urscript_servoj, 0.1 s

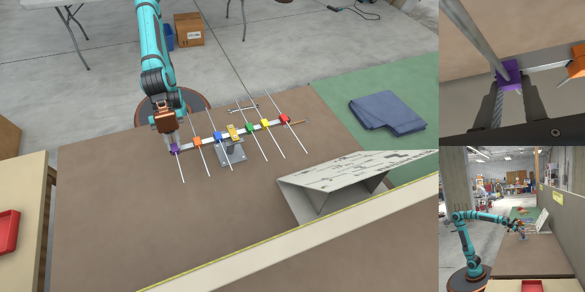R joints 14 -14 116 11 29 -15, 663 -128 164, 76 -9 -64, 12 99 0, 24. Camera 1066 -164 788, -46 25 -85, 44 90 3
servoj([0.2440, -0.2479, 2.0265, 0.2003, 0.4976, -0.2595])
rq_move(200)

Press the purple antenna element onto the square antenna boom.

servoj([0.2440, -0.2480, 2.0220, 0.1948, 0.5104, -0.2539])
rq_move(255)
